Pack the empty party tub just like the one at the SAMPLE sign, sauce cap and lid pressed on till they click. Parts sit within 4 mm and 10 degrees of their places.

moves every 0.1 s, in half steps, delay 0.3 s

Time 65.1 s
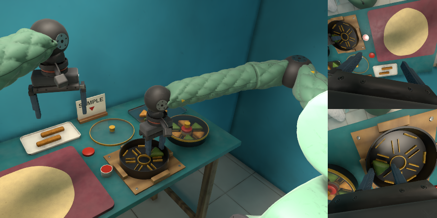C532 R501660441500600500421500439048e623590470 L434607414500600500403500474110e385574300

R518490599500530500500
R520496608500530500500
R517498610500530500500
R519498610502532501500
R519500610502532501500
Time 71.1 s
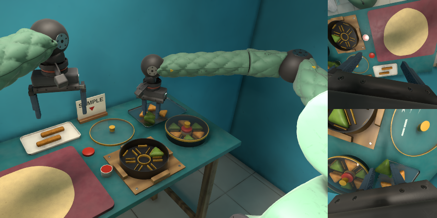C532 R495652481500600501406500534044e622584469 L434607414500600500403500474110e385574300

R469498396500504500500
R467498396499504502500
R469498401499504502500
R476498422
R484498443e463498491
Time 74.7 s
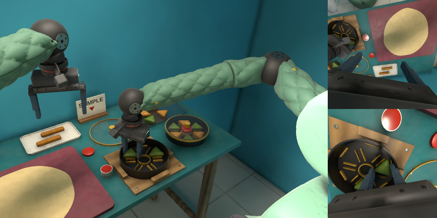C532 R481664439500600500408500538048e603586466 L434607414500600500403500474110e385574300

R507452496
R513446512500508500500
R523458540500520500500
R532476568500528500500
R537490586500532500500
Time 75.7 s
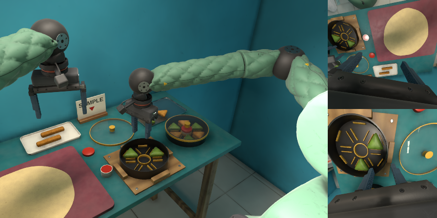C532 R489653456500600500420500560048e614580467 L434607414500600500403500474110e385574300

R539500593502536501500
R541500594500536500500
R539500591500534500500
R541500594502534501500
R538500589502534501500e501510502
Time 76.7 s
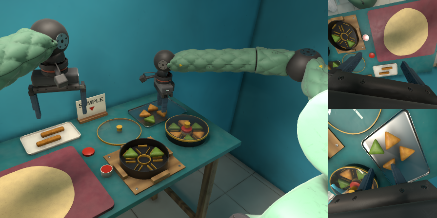C532 R508654505500600499471500596048e629583469 L434607414500600500403500474110e385574300

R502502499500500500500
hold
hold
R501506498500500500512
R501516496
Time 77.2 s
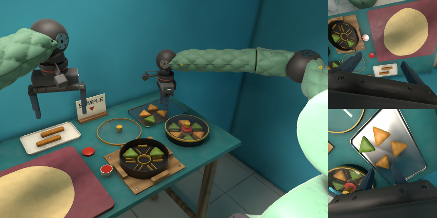C532 R510656510500600500477500597048e629584469 L434607414500600500403500474110e385574300

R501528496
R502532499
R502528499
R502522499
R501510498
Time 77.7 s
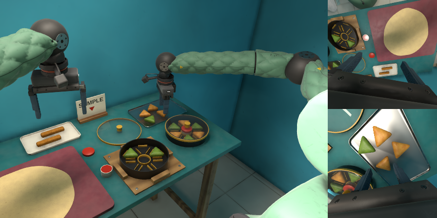C532 R510660509500600500477500597060e629586470 L434607414500600500403500474110e385574300

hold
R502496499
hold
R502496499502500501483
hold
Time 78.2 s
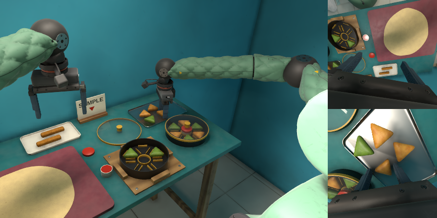C532 R510665509500600500477500597060e629589470 L434607414500600500403500474110e385574300

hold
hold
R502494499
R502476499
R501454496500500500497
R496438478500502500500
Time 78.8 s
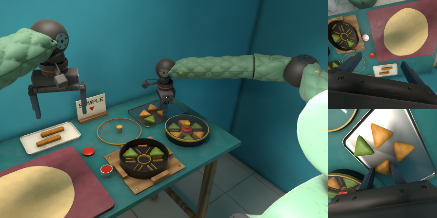C532 R510665509500600500477500597045e629589470 L434607414500600500403500474110e385574300

R490436457500504500500e487470494
R480452429500504500500e481472494
R474476406500504500500e478484496
R471494397498504499500e476494497
R472498398498504501500
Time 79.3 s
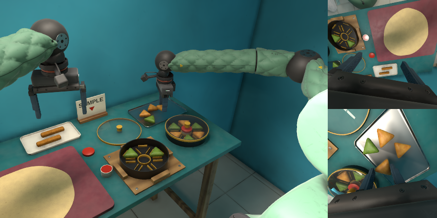C532 R508654505500600500478500598044e629583469 L434607414500600500403500474110e385574300

R469498395499504502500
R471500395500504500500
R471498395500506500500
R471498395
R472498400498504499500e452496494
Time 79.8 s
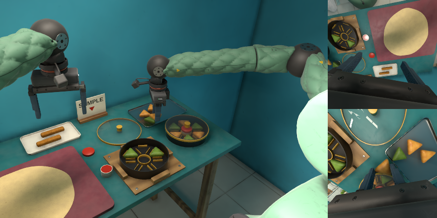C532 R500652479500600500482500598043e626578468 L434607414500600500403500474110e385574300

R473500404498504499500e452492492
R479500423
R487500446500502500500
R494502471
R500506492
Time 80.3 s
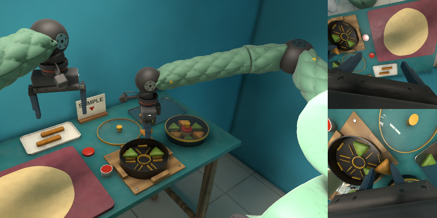C532 R492652453500600500486500599043e616574466 L434607414500600500403500474110e385574300

hold
R502500501
R502498499
hold
hold
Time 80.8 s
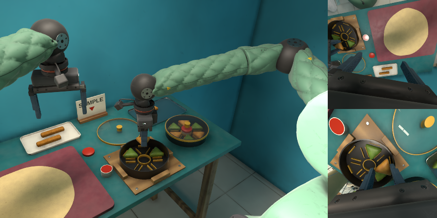C532 R490654446500600500487500599043e613574465 L434607414500600500403500474110e385574300

hold
R502504499
R502514499
R502524499
R502528499
R502528499
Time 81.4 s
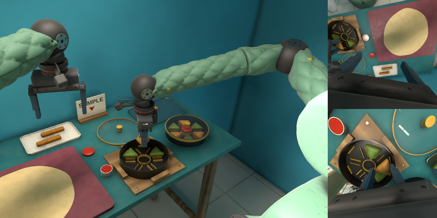C532 R490655446500600500487500599043e613574466 L434607414500600500403500474110e385574300

R502522499
R502516499
R502510499
R502504499499502502500
hold
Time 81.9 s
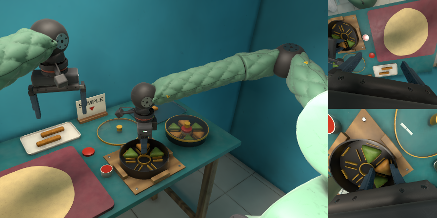C532 R490662446500600500487500599043e612578466 L434607414500600500403500474110e385574300

hold
R502498499500500500504
hold
hold
hold
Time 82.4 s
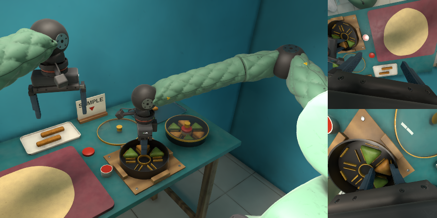C532 R490664446500600500488500599043e612580467 L434607414500600500403500474110e385574300

R501494498
R501488498
R502478499
R504462495
R505448497
R507450525500508500500
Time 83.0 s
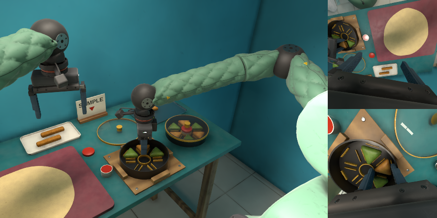C532 R490663446500600500488500599048e612579467 L434607414500600500403500474110e385574300

R509466559500518500500
R511486583500524500500e510504503
R513498594500526500500e505510504
R514500598500528500500e505512504
R514502598502528501500
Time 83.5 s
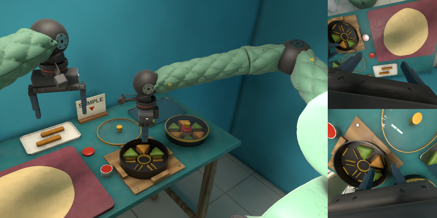C532 R492653453500600500496500600048e615575466 L434607414500600500403500474110e385574300

R514502598502528501500
R515502596502526501500
R513502596500526500500
R511500589500524500500
R510500570502520501500
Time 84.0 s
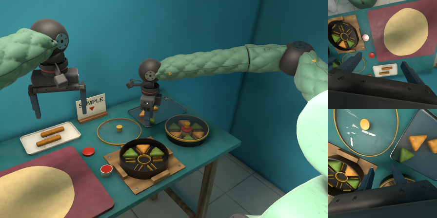C532 R495654480500600500521500598048e619576467 L434607414500600500403500474110e385574300

R508500544502514501500
R506504523
R502506507
R502504499
R502500499
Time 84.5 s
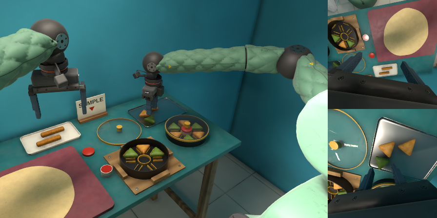C532 R497655498500600500538500592048e619580468 L434607414500600500403500474110e385574300

R502498499
hold
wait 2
R501506498500500500512
R501514498
R501526498
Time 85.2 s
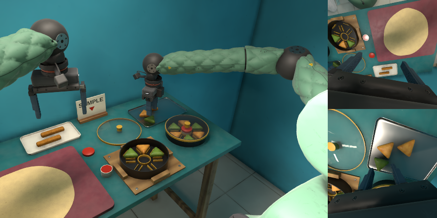C532 R497656499500600500538500592048e619581468 L434607414500600500403500474110e385574300

R502532499
R502530499
R502520499
R502510499
hold
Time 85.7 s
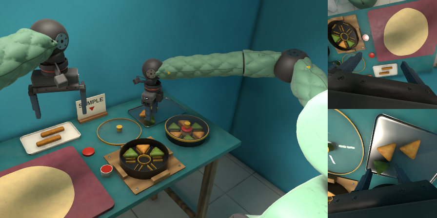C532 R496663499500600500538500592060e618584468 L434607414500600500403500474110e385574300

hold
hold
R502496499502500501483
hold
R502496499500500500500
hold
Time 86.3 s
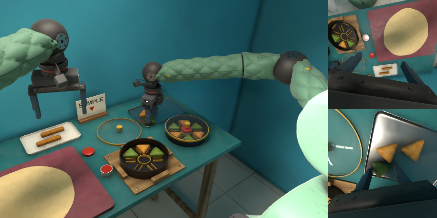C532 R496665499500600500538500592060e618585469 L434607414500600500403500474110e385574300

hold
hold
R502486499
R502466499e487488496
R502444488500496500500
R500432466500490500500
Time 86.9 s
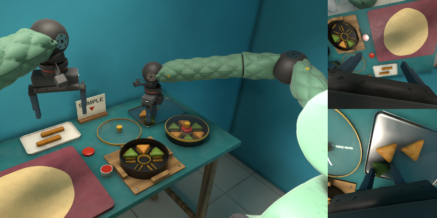C532 R497665499500600500538500592044e618585469 L434607414500600500403500474110e385574300

R499442441500484500500
R499466414500482500500
R498486397500480500500
R498496395500480500500
R496500394498480499500e488496498
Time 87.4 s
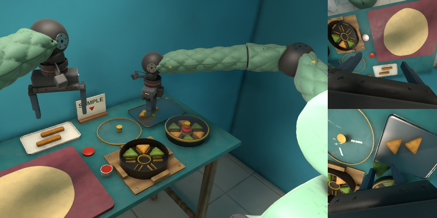C532 R496652490500600500530500595044e620578467 L434607414500600500403500474110e385574300

R497500393498482499500e484494497
R499500393500482500500
R498500389500480500500
R497498393500480500500
R498498395498482499500
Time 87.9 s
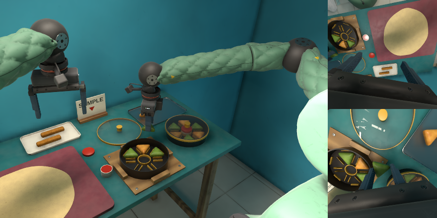C532 R495652462500600500513500599044e620573466 L434607414500600500403500474110e385574300

R498500397498482501500e466498494
R496500394498480501500e462496493
R499498408500484500500e462502495
R499498433500488500500e470506497
R502502459
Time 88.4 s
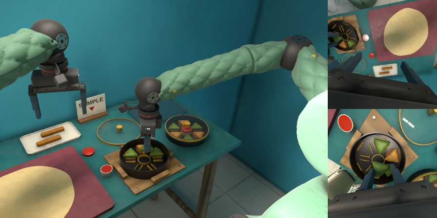C532 R494653434500600500495500600044e615571465 L434607414500600500403500474110e385574300

R503506484
R501506496
hold
R502500499500498500500
hold
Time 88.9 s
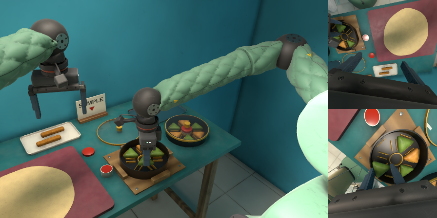C532 R493654422500600500488500599044e609570464 L434607414500600500403500474110e385574300

hold
hold
R502504499500498500500
R504514499
R504524499500498500500
R502528499
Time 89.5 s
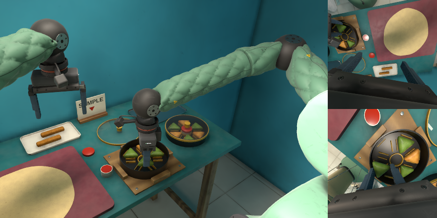C532 R493655422500600500487500599044e609570464 L434607414500600500403500474110e385574300

R502526499
R502520499
R502516499
R501510498
hold
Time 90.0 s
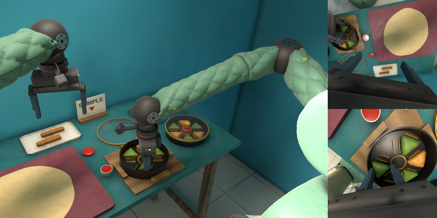C532 R494661422500600500486500599044e608574465 L434607414500600500403500474110e385574300

R502498499
R502498499
hold
R502498499500500500503
hold
R502496499
R502488499
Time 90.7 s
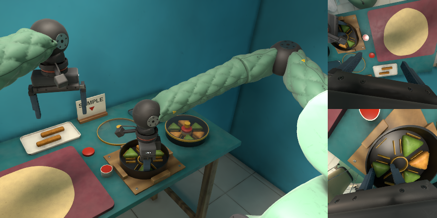C532 R494664422500600500486500599044e608576465 L434607414500600500403500474110e385574300

R502478501
R501462502
R501448511
R502450540500498500500
R505464575500496500500e524498503
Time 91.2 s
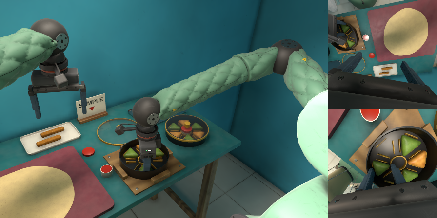C532 R494661422500600500486500599047e608575465 L434607414500600500403500474110e385574300

R506484598500494500500e527514508
R505494608500494500500e522522509
R506500612500494500500e518526510
R506500611502494501500e514526508
R506500611502494501500e510524507
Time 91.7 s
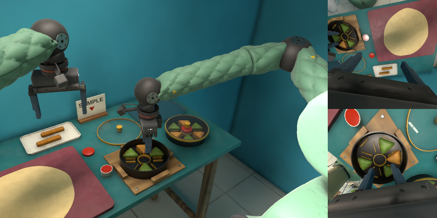C532 R494653439500600500482500598047e614572465 L434607414500600500403500474110e385574300

R506500611502494501500
R506500612500492500500
R504500610500492500500
R506500612502494501500
R506500612502494501500
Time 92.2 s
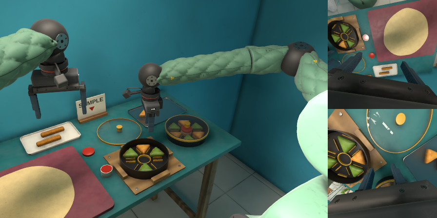C532 R495653469500600500477500597047e620577467 L434607414500600500403500474110e385574300

R504500612502494501500
R504498610502494501500e465524500
R504500610502494501500e459524498
R505500608502494501500
R505500587
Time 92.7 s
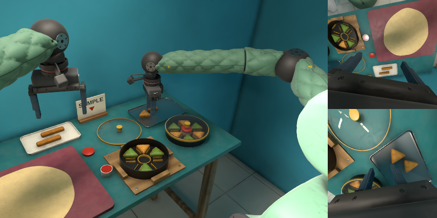C532 R496654500500600499471501596047e619583468 L434607414500600500403500474110e385574300

R502498561502496501500
R503500530
R502504509
R501504498
R501502496
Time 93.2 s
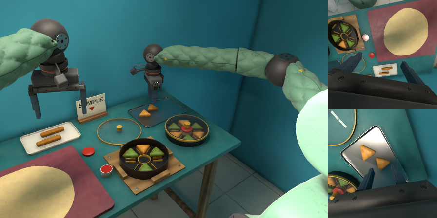C532 R497655522500600499467501594047e612587468 L434607414500600500403500474110e385574300

hold
hold
hold
R501504498499502502513
R501512496
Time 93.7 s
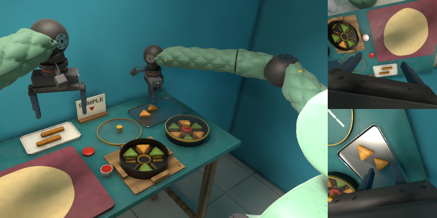C532 R497657523500600500466500594047e611588468 L434607414500600500403500474110e385574300

R503526497500502500500
R502532499
R502530499
R502522499
hold
R503502497
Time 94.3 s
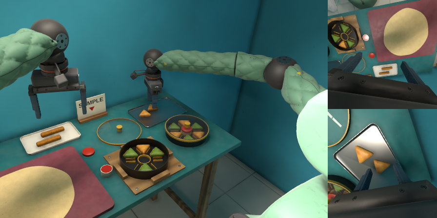C532 R496662522500600500468500595060e611591468 L434607414500600500403500474110e385574300

hold
hold
R502496499500500500482
hold
hold
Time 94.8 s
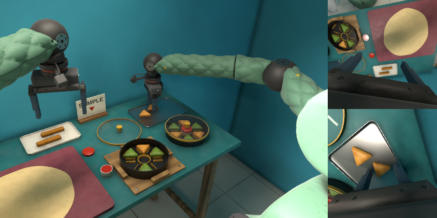C532 R497665522500600500468500595060e611593469 L434607414500600500403500474110e385574300

hold
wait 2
R502494499
R502476499
R501454496502498501500
R503436476502490501500
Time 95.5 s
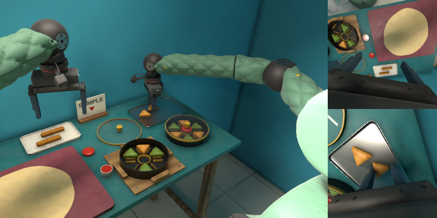C532 R497665522500600500468500595044e611593469 L434607414500600500403500474110e385574300

R506432452500480500500
R508450425499476502500
R509476400500472500500e523484501
R510494390498472499500e521488500
R508498390498472499500
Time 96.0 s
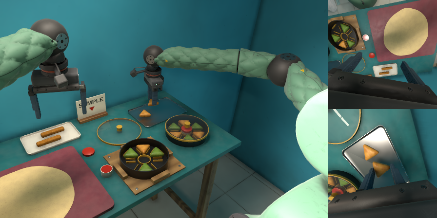C532 R497654518500600501461500592044e614587468 L434607414500600500403500474110e385574300

R509500386498472499500
R509498386500472500500
R509500386500472500500
R509500386498472499500
R509500386498472499500e494502500
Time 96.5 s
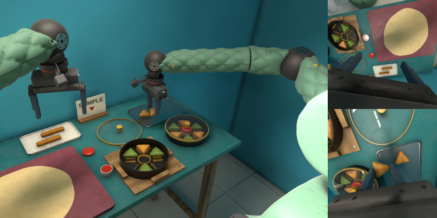C532 R499652490500600500439500579044e623581468 L434607414500600500403500474110e385574300

R509500386498470499500e492498500
R509500386498472499500e490496499
R509500386498472499500
R510500390500472500500
R509500394500474500500
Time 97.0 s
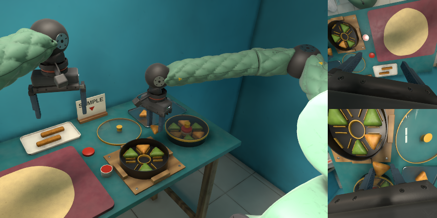C532 R501652461500600501421499561044e626579468 L434607414500600500403500474110e385574300

R508498412498478499500
R506498437498484499500
R503504470
R503508490
R502506499
